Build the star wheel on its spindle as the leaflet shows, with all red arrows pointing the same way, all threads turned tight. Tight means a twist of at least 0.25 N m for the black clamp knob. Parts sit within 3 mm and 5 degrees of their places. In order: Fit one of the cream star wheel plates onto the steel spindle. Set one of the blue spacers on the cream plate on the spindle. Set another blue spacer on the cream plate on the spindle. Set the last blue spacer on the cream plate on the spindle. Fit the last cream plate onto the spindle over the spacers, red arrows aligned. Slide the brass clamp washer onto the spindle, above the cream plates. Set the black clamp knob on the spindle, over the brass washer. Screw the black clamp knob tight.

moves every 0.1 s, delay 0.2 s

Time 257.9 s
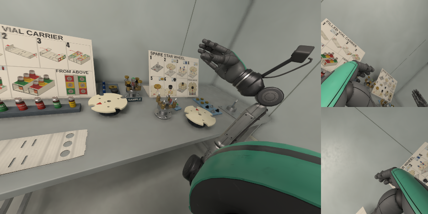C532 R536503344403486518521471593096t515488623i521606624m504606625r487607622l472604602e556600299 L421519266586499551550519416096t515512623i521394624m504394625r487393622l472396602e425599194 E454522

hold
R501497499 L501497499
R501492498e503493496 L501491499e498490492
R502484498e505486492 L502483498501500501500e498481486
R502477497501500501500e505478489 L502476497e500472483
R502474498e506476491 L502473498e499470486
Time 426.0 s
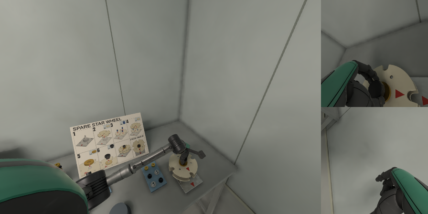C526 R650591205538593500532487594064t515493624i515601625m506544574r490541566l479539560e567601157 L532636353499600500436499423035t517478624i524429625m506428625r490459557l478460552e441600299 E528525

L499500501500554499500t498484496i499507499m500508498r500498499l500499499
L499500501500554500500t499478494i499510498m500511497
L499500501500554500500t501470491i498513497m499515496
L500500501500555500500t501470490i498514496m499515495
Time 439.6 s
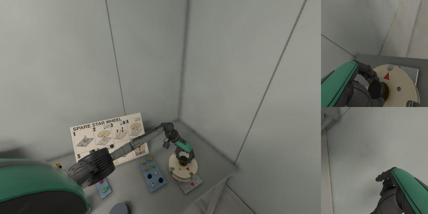C526 R650591205538593500532487594064t515493624i515601625m506544574r490541566l479539560e567601157 L532637353499600500409499542034t516478624i524430625m506428625r490457556l478458551e449587312 E528525

L502500500499551500500
L502500500499534500500t499474492i499511497m500512496
L502500500500515500500t499476493i499510498m500511497
Lt498477494i499509498m500510497
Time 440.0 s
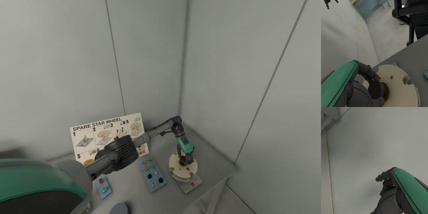C526 R649592205538593500532487594064t515493624i515601625m506544574r490541566l479539560e567601157 L531637354500600499452500588034t516478624i524430625m506428625r490457556l478458551e470577316 E528525

L501500499t498478494i498508498m500509497
Lt498479494
Lt499480495i499507498
Li499508498
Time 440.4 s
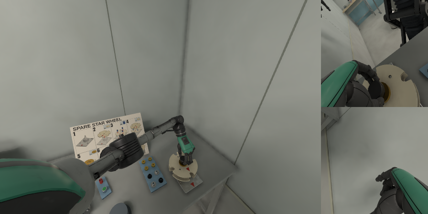C526 R650591205538593500532487594064t515493624i515601625m506544574r490541566l479539560e567601157 L531637354500600500455500589035t515478624i524430625m506428625r490457556l478458551e471576316 E528525

L501500500t499478494m500510497
hold
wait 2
L502500500500508500500t500486497i499505499m500506498
L503500500500515500500t500498500i500501500m500501500
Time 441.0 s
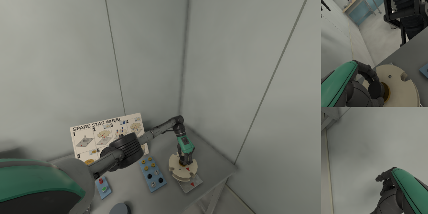C526 R650592205538593500532487594064t515493624i515601625m506544574r490541566l479539560e567601157 L531637354500600500455500589034t515478624i524430625m506428625r490457556l478458551e471576316 E528525

L503500499500514500500t500501500i500499500m500499500
Lt499502500i500499500m500499500
L501501500500488500500t498501500i500498500m500498500
L500500500500470500500t498501500i500497500m500497500
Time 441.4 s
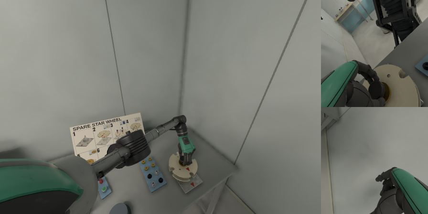C526 R649592205538593500532487594064t515493624i515601625m506544574r490541566l479539560e566601157 L531637354500600500469500595039t517481624i524428625m506427625r490457556l478458551e477573316 E528525

L498500499500457500500t499506499i500492500m500492500r500501502l500501502
L499499498499450500500t500509499i500492500r500501504
L500499498499445499500t500507500r500503505l501502505e440528487
L501499499500442499500t500502500i499497500r500501506l500501503
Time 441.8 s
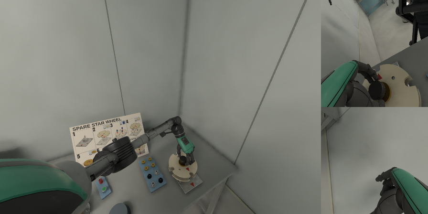C526 R650591205538593500532487594064t515493624i515601625m506544574r490541566l479539560e567601157 L532637353499600500426499568051t515487624i524421625m506420625r490458558l478459552e459584314 E528525

L501499499500442499500r500500504l501502504
L501499499500442499500t500499500r500499503l501502503
L501499500500442499500r500500502l501501503
L502499500500442499500r500500502
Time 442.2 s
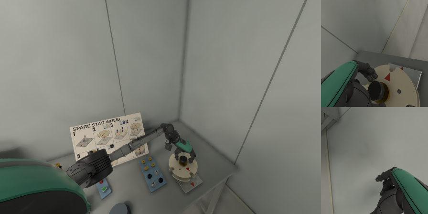C526 R650591205538593500532487594064t515493624i515601625m506544574r490541566l479539560e567601157 L532637353499600499400499495056t515489624i523418625m506418625r490459564l479461557e439591308 E528525

L502499500500442499500
L503500500501442499500r500501501l500500501
L502500501501442500500
L501500502500442500500
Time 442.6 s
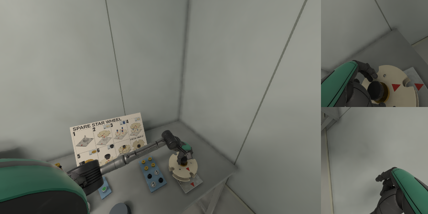C526 R650591205538593500532487594064t515493624i515601625m506544574r490541566l479539560e567601157 L533637353500600499434500425056t515489624i523418625m506418625r490459566l479461559e439598301 E528525

L500500502500442500500
L500501502500441501500
L501500501499441501500
L501500501499442501500
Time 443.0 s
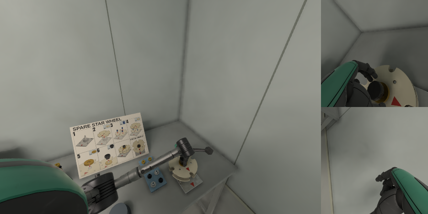C526 R649591205538593500532487594064t515493624i515601625m506544574r490541566l479539560e567601157 L533637354502600500507500400056t515489624i523418625m506418625r490460566l479461559e456604295 E528525

L500500500499445502500
L500500499499452502500e548480501
L500499500499458501500e544479498
L499499501500466501500e541483490
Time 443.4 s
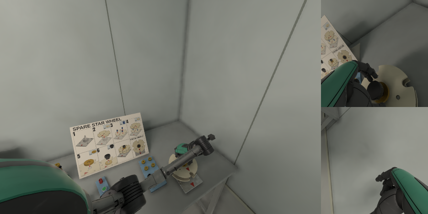C526 R649592205538593500532487594064t515493624i515601625m506544574r490541566l479539560e566601157 L533637354501600500573499431056t515489624i523418625m506418625r490460566l479461559e478600293 E528525

L500501499499481501500
L500501498
hold
hold
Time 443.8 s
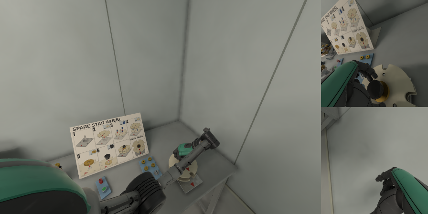C526 R649592205538593500532487594064t515493624i515601625m506544574r490541566l479539560e566601157 L533637354500600500590500457056t515489624i523418625m506418625r490460566l479461559e489596291 E528525

L497500500500501500500t500498500i500502500m500501500
L495500500500503500500t500492500i500507500m500507500
L496500500500505500500t500487500i500512500m500511500
L498499500500509500500t500488500i500512500m500511500
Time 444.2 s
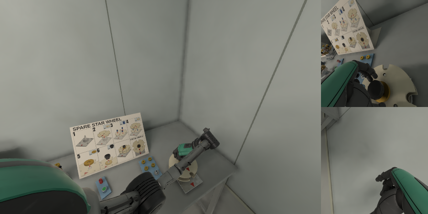C526 R649592205538593500532487594064t515493624i515601625m506544574r490541566l479539560e566601157 L532637354500600500590500456052t515487624i523421625m506420625r490460566l479461559e488597291 E528525

L500499501501524500500t500501500i500499500m500500501e470511508
L500500501501541500500t501490498i500501499m500501499r500500499l500499499
L499500500500552500500t502473492i499510497m500509496r500500497l500499498e443517509
L499500499499555500500t504458484i498519495m499518493l501500497
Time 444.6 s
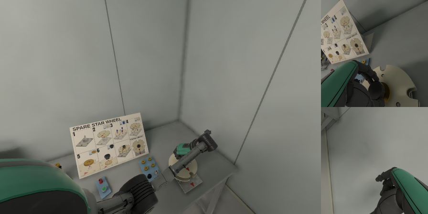C526 R649592205537593500532487594064t515493624i515601625m506544574r490541566l479539560e566601157 L532637355500600501572501430040t516482624i523427625m506427625r490460566l479461559e477601293 E528525

L498499500500555500500r500500497l501499497
L498499500501554500500t501458483i498520495m499520493r500500497
L498499501501554500500i498521494r500500497l500500498
L498499501500554500500m501520492r500500497l500500498
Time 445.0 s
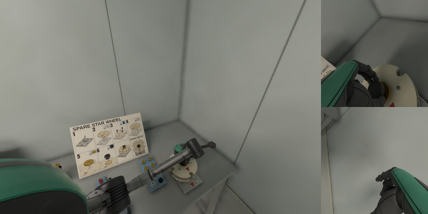C526 R649592205538593500532487594064t515493624i515601625m506544574r490541566l479539560e566601157 L532637354500600500505500400033t519477624i523430625m505429624r490460562l479460556e456605295 E528525

L498499501500555500500r500500497l500500498
L499499501500555500500
L499499501500554499500t499460484i498520494m499520493r500499498l500499498
L499499501500554499500
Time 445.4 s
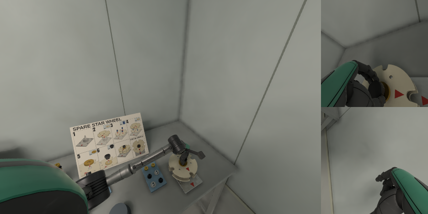C526 R649592205538593500532487594064t515493624i515601625m506544574r490541566l479539560e566601157 L532637353499600499435499424033t519477624i524430625m507429625r490460559l479460553e440600299 E528525

L499500501500554499500t499461484i498518494m499519493r500499498l500499498
L499500501500554499500t499462485r499499499
L499500501500554499500t499463486i498517495m500518493l500499499
L500500502500555500500t499464486r499498499
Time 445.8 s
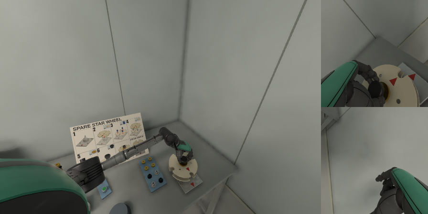C526 R650592205538593500532487594064t515493624i515601625m506544574r490541566l479539560e567601157 L532637353499600500401499487033t517477624i524430625m505428625r490459557l478459551e439592307 E528525

L500500502500555500500
L501500501500555500500
L501500500500555500500
L501500500500551500500
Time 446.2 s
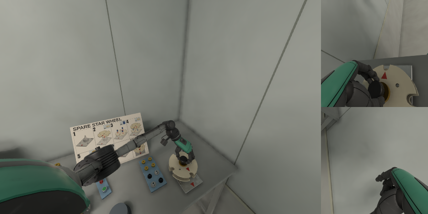C526 R650592205538593500532487594064t515493624i515601625m506544574r490541566l479539560e567601157 L531637354499600500418500558033t517477624i524430625m505428625r490457556l478458551e454585314 E528525

L502499500499534500500
hold
L502499499500504500500
hold
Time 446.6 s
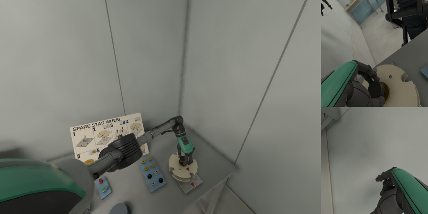C526 R649592205538593500532487594064t515493624i515601625m506544574r490541566l479539560e566601157 L531637354500600499454500589033t518478624i524430625m505429625r490457556l478458551e471576316 E528525

hold
L502500499500506500500t498481495i499509498m501509497
L502500499500511500500t500501500i500501500m500501500
L502500499500512500500i500499500m500499500
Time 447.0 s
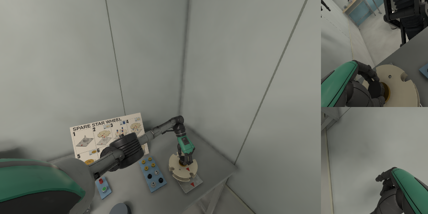C526 R650591205538593500532487594064t515493624i515601625m506544574r490541566l479539560e567601157 L531637354500600500457500590033t518478624i524430625m505428625r490457556l478458551e472576316 E528525

L502500500500510500500t499501500i500498500m499498500
L501500500500507500500t498500500i500498500m500497500
L501500500500502500500t498501500i500497500m500497500
L500500500500486500500t497508499i500491500m500492500r500500503l500501503
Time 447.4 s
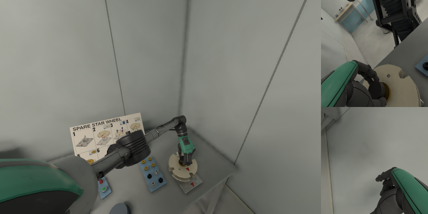C526 R649592205538593500532487594064t515493624i515601625m506544574r490541566l479539560e566601157 L531637354500600500470500595039t519481624i524428625m505427625r490457556l478458551e478572316 E528525

L500499499500469500500t496510499i500490500m501491500r500501504
L498499499500457500500t496509500m501494500r500502507l501502506e439530501
L499499499500451500500t498502500l501501503
L499500499499447499500i499499500r500499503
